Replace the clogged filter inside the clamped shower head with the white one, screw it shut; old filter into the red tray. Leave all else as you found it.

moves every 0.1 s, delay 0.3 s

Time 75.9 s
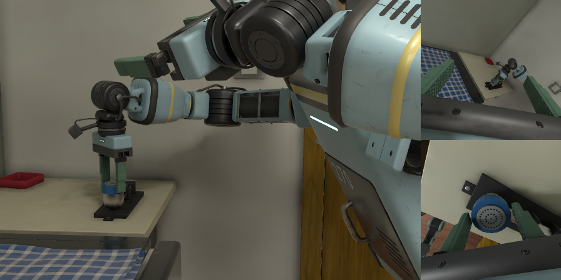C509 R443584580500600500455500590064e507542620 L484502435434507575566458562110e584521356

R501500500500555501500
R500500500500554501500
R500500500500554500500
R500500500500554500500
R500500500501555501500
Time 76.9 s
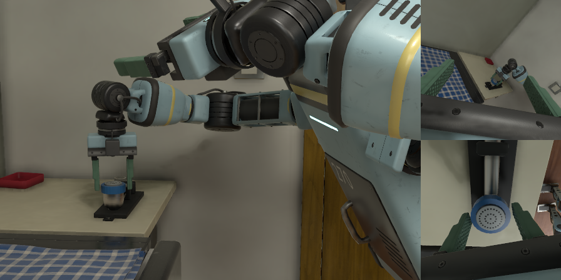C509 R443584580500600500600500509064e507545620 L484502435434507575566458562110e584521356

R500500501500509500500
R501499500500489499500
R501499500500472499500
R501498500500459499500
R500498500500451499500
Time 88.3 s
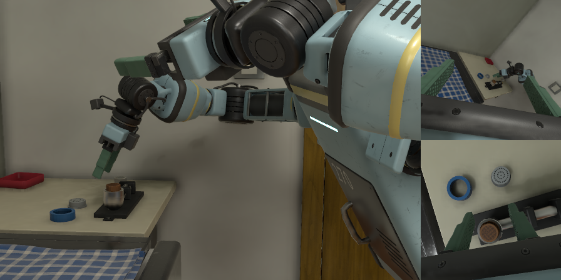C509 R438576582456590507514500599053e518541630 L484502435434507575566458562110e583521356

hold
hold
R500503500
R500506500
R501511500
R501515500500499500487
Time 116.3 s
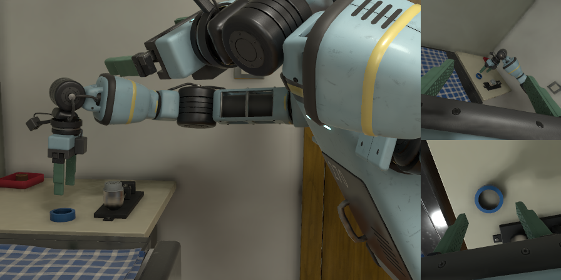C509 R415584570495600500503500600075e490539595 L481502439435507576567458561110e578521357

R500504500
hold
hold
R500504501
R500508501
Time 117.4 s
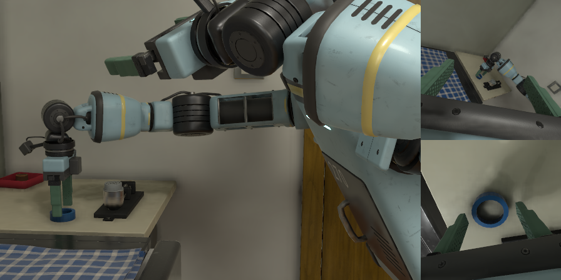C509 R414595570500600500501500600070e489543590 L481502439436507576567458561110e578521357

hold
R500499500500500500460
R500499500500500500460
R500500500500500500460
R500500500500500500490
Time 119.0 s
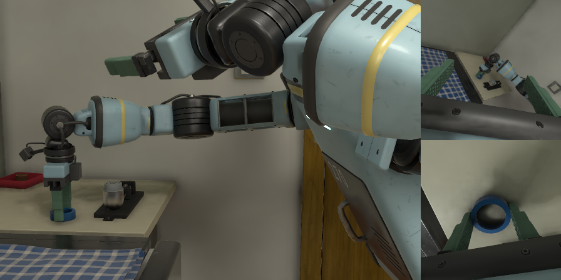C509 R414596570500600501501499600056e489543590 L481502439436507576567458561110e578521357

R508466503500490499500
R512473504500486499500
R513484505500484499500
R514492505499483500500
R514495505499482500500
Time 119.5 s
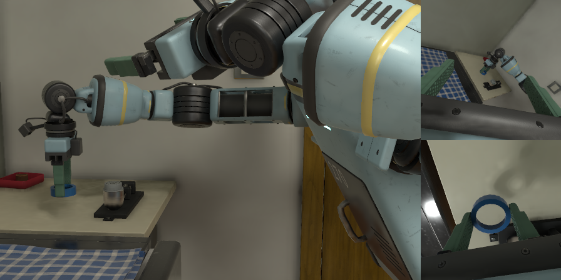C509 R416581571500600501493499600056e489537593 L481502439436507576567458561110e578521357

R514498505500482499500
R514499504500483499500
R514500505500483499500
R514500505499482500500
R515500505499482500500
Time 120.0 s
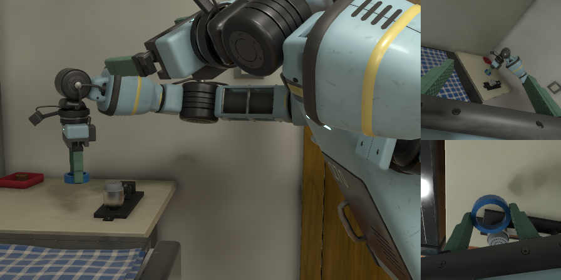C509 R424576574500600501459499591056e494537605 L481502439436507576567458561110e578521357

R515499505500483499500
R514499505500483499500
R514500505500483500500
R514500505500483500500
R514500505500483499500
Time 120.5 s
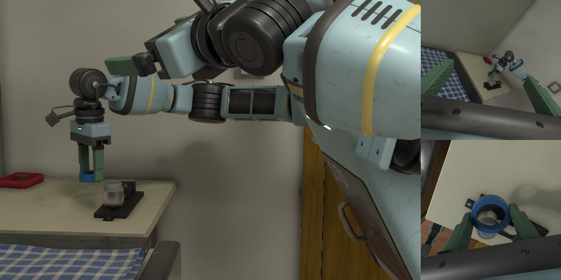C509 R432576576500600500433500575056e498538611 L481502439436507576567458561110e578521357

R514500505500483499500
R513500505499483500500
R510500504499487500500
R507500502500492499500
R503500501500496499500
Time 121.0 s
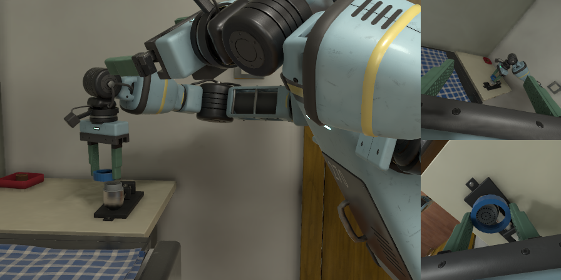C509 R439576579500600501413500549056e503538618 L481502439436507576567458561110e578521357

R501500500
hold
hold
R500503500
R500506500
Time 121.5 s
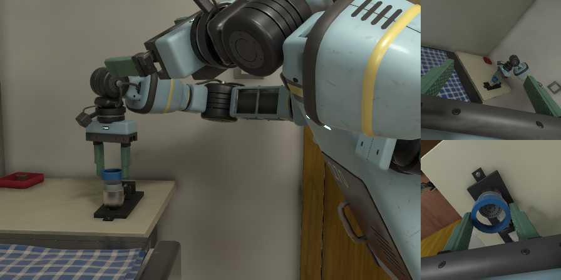C509 R443576580501600500407501536056e506539621 L481502439436507576567458561110e578521357

R500510500
R500511500
R500512500
R500512500
R500510500
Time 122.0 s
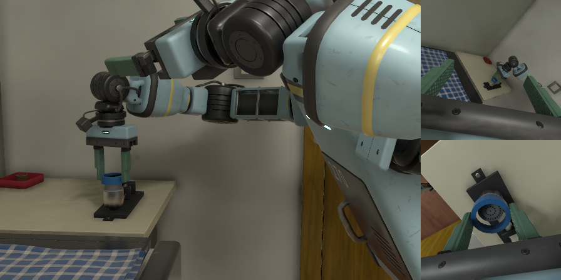C509 R443580580501600500407501536056e506540621 L481502439436507576567458561110e578521357

R500507500
R500504500
R500502500500500500500
hold
hold
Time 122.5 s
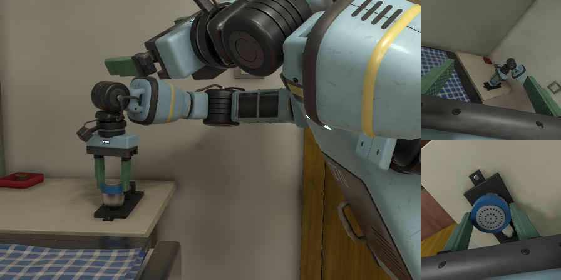C509 R443584580500600500407500536056e506542622 L481502439436507576567458561110e578521357

R500502500500515500500
R500502500500531500500
R500502500500543500500
R500502500500550501500
R500502500501554501500
R500502500501554501500
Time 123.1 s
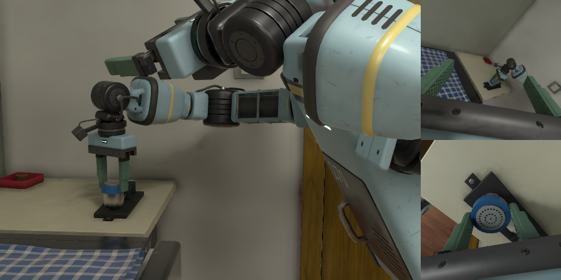C509 R443584580500600500428500569056e506542621 L481502439436507576567458561110e578521357

R500502500501554501500e501500501
R500502500501555501500
R500502501501555501500
R500502501502555501500
R500502501502555501500
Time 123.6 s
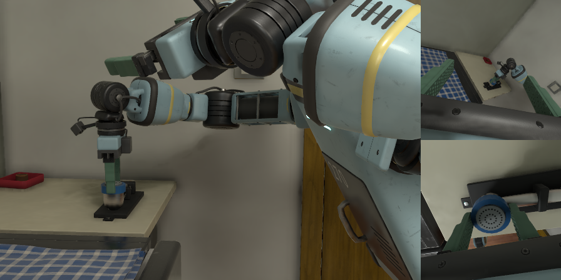C509 R443584580501600499519501598056e506543621 L481502439436507576567458561110e578521357

R500502500502555501500
R500502501502554500500
R500502501501555500500e499500499
R500502501501556500500
R500502501501554500500
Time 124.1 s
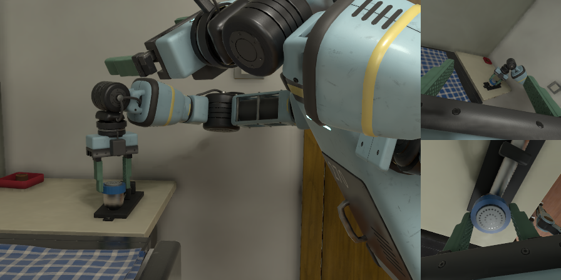C509 R443584580500600499589500545056e506545621 L481502439436507576567458561110e578521357

R500502501501546500500
R500502501501537500500
R500502501501522500500
R500502501501508500500
hold
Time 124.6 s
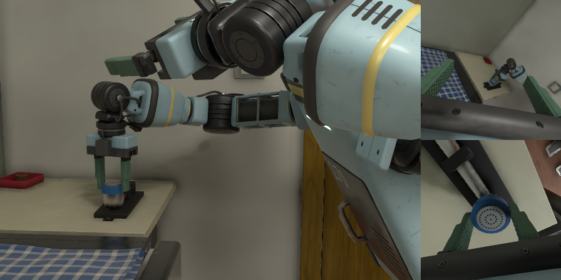C509 R443584580500600499589500455056e506546621 L481502439436507576567458561110e578521357

hold
R500502501501498500510
R500502501501494500508
R500501500501482500500
R500499500501469500500
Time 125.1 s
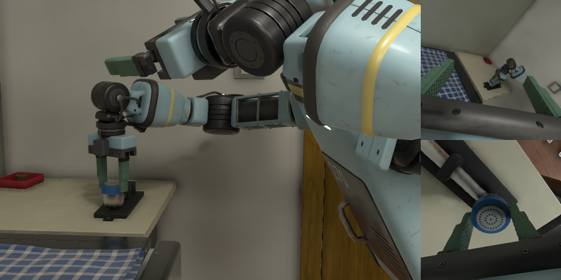C509 R443584580500600499583499444064e506546620 L481502439436507576567458561110e578521357

R500499500500458500500
R500499500500450499500
R500500500500446499500
R500500500500445499500
R500500500499446499500
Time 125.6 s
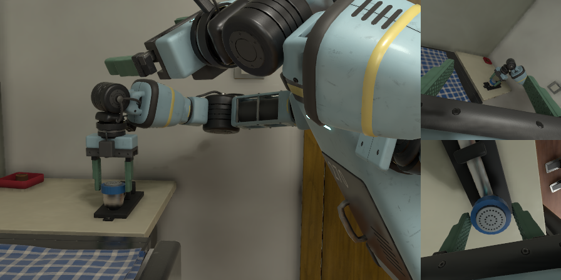C509 R443585580500600500600500493064e506546621 L481502439436507576567458561110e578521357

R500500500499445499500
R500500500500445500500
R500500500500445500500
R500500500500446499500
R500500500499446499500e499493501
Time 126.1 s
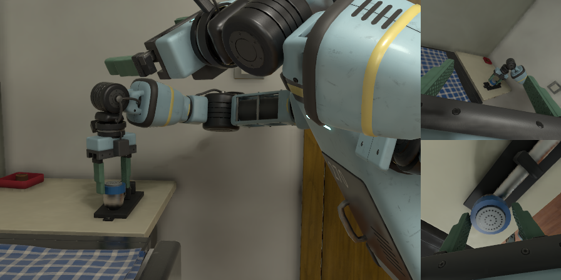C509 R443585580500600500548500587064e506545621 L481502439436507576567458561110e578521357

R500499499499446499500
R500499500500445500500
R500500500500445500500
R500500500500446499500
R500500500500446499500
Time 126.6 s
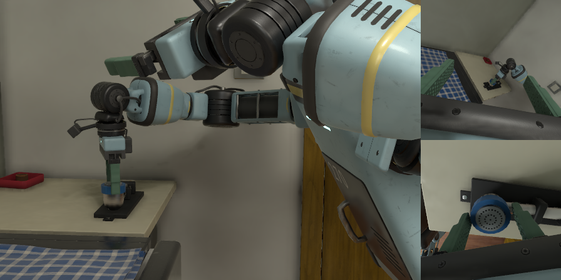C509 R443584580500600500450500587064e506542621 L481502439436507576567458561110e578521357

R500500500499445499500
R500500500499445499500
R500500500500445499500
R500500500500445500500
R500500500500445500500
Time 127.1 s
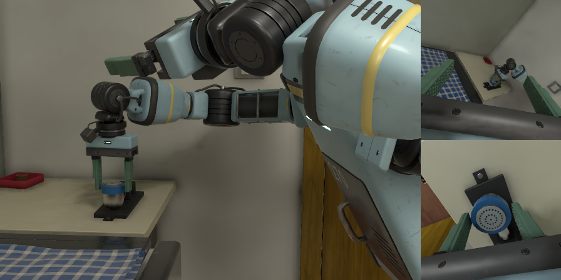C509 R443584580500600500401500513064e506542622 L481502439436507576567458561110e578521357

R500500501500446499500
R500500500500446499500
R500500500500445499500
R500500500500447499500
R500500500500454499500
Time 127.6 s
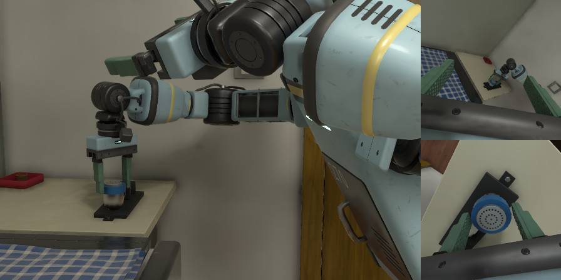C509 R443584580500600500446500416064e506541622 L481502439436507576567458561110e578521357

R500500500500462499474
R500500500500476500500
hold
R500500500500511500500
R500500500500529500500e500497500
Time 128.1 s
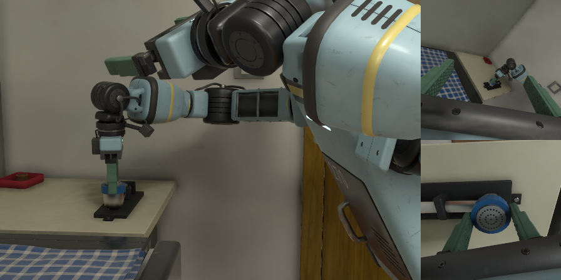C509 R443584580500600500519500402056e506541622 L481502439436507576567458561110e578521357

R500500500500543501500
R500500500500552501500
R500500500500555501500
R500500500500555501500
R500500500501555501500
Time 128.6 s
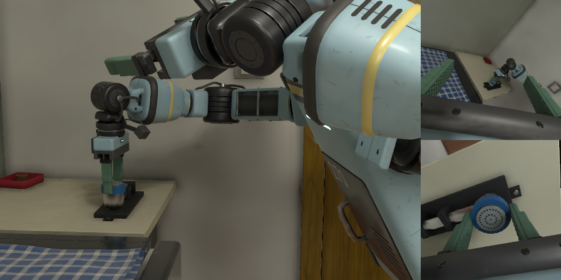C509 R443584580500600500473500404056e506540622 L481502439436507576567458561110e578521357

R500500500501556502500
R500500500501556502500e500498501
R500500500501555502500
R500500500501555502500
R500500500501555502500
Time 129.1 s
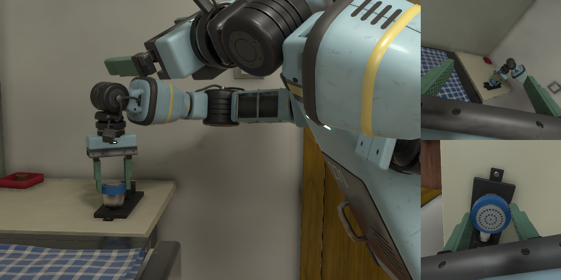C509 R443584580501600500401501485056e506541621 L481502439436507576567458561110e578521357

R500500500502556502500
R500500500502555502500
R500500500502556502500
R500500500503556501500
R500500500503556501500
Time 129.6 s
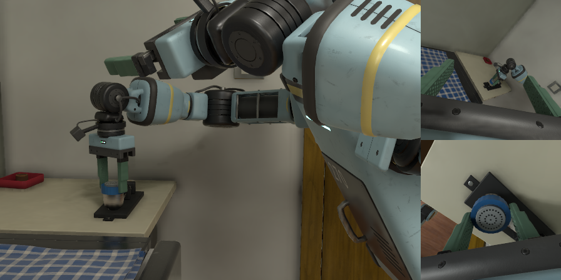C509 R443585580501600498429502571056e506542621 L481502439436507576567458561110e578521357

R500500500503555501500e499499499
R500500501503555500500
R500500501503556500500
R500500501503556500500
R500500500503555499500
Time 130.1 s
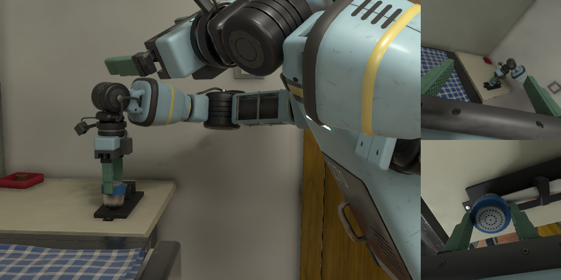C509 R443585580500600497525503597056e507544622 L481502439436507576567458561110e578521357

R500500500503555499500
R500500500503555499500
R500500500502556498500e497499497
R500500500501554498500
R500500500501547498500
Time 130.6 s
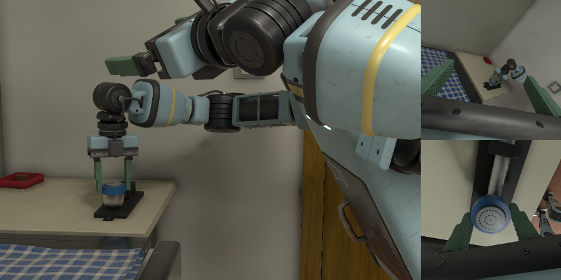C509 R443585580498600499596502527056e507546622 L481502439436507576567458561110e578521357

R500500500500537499500
R500500500500522499500
R500500500500508499500
hold
hold
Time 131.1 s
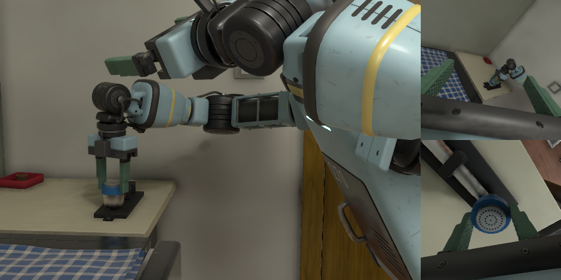C509 R443585580499600500584501446056e506546621 L481502439436507576567458561110e578521357

R500500500500498499510
R500500500500494499508
R500500500500482498500
R500500500500469499500
R500500500499457499500
R501500500499450499500
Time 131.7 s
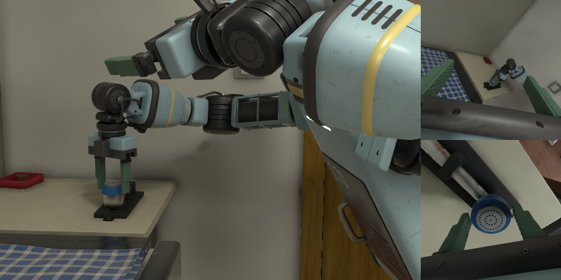C509 R443585580500600501586501450064e506546620 L481502439436507576567458561110e578521357

R500500500500447499500
R500500500500445500500
R500500500500445500500
R500500500500445499500
R500500500500445499500
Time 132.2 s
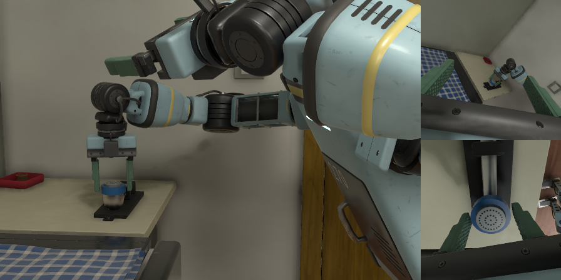C509 R443585580500600500597500523064e506545621 L481502439436507576567458561110e578521357

R500500500499446499500
R500500500499446499500
R500500500500445500500e501494502
R500500500500446500500
R500499500500446499500
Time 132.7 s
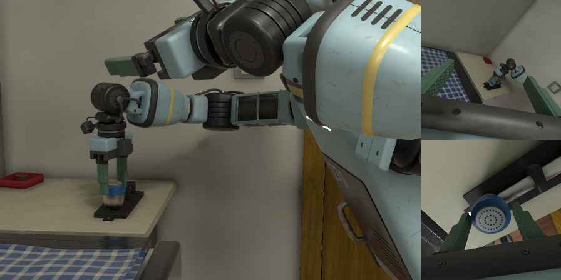C509 R443585580501600500520500598064e506544621 L481502439436507576567458561110e578521357

R500500500500446499500
R500500500499446499500
R500500500499445499500
R500500500500446500500
R500500500500446500500
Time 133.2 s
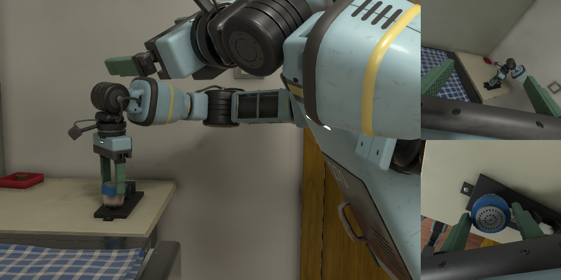C509 R443585580500600501434500575064e506542621 L481502439436507576567458561110e578521357

R500500500500446499500
R500500501500445499500
R500500500500446499500
R500500500500446499500
R500500500500445499500
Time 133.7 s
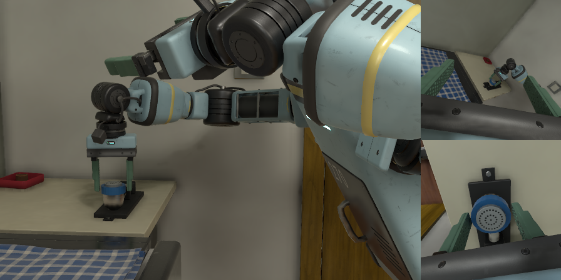C509 R443585580500600500402500482064e506542622 L481502439436507576567458561110e578521357

R500500500499446499500
R500500500499447499500
R500500500500454500500
R500500500500462500474
R500500500500476500500
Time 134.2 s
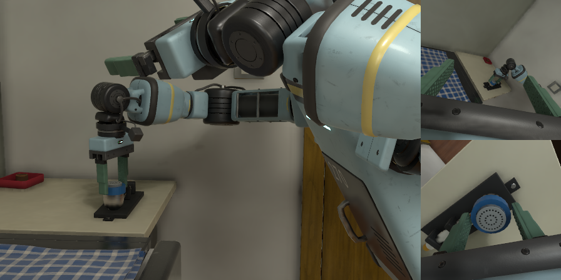C509 R443585580500600500465500407064e506541622 L481502439436507576567458561110e578521357

hold
R500500500500512500500e499496500
R500500500500529500500
R500500500500543500500
R500500500500551500500
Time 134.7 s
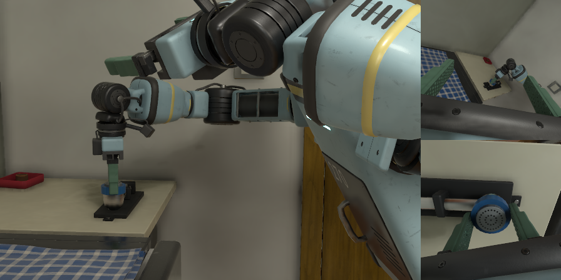C509 R443585580500600500518500402056e506540622 L481502439436507576567458561110e578521357

R500500500500555501500
R500500500501555501500
R500500500501555501500
R500500500501555501500
R500500500501556501500e500499500
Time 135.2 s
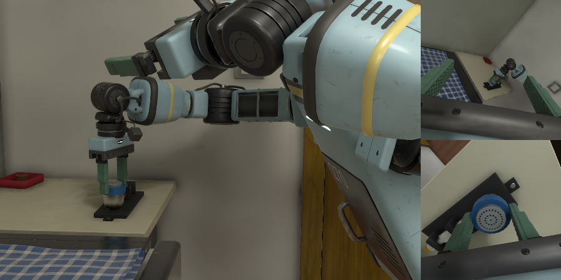C509 R443585580501600500436500423056e506541622 L481502439436507576567458561110e578521357

R500500500501555501500
R500500500501556501500
R500500500502556501500
R500500500502556501500
R500500500502555501500
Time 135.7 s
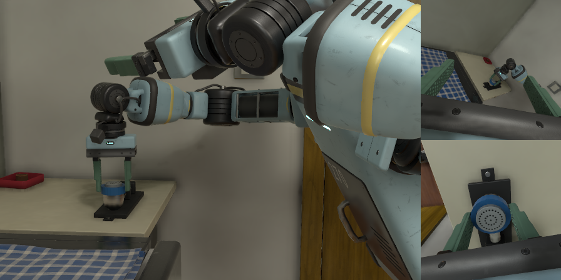C509 R443585580501600499400501505056e506542622 L481502439436507576567458561110e578521357

R500500500502555501500
R500500500502556502500e501500501
R500500500502556501500
R500500500503555501500
R500500500503555501500
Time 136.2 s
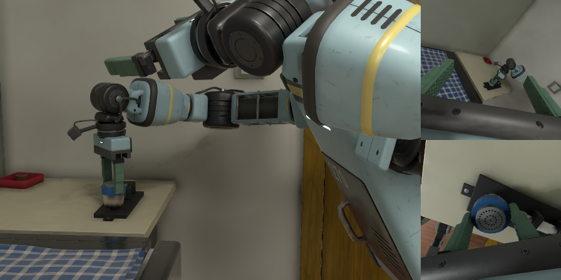C509 R443585580501600498464502593056e506543621 L481502439436507576567458561110e578521357

R500500500503555501500
R500500500503555500500
R500500500503555500500e498499498
R500500500503555499500
R500500500502556499500
